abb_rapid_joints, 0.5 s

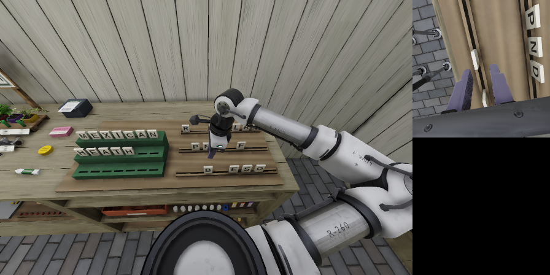R joints 80 97 -78 132 -69 84 -37, 576 -30 154, 0 21 -98, 100 1 0, 26. Torso joints 626. Base. Camera 249 -3 597, 67 -2 -74, -3 -100 0
MoveAbsJ [79.9,97.5,-78.0,132.3,-69.2,84.2,-37.0], vmax, fine, tool0;
g_MoveTo 25.9;
Set_torso [626.2];
Set_base [0.0,0.0,0.0];

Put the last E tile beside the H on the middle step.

MoveAbsJ [93.4,92.0,-83.6,130.0,-75.0,86.9,-53.4], vmax, fine, tool0;
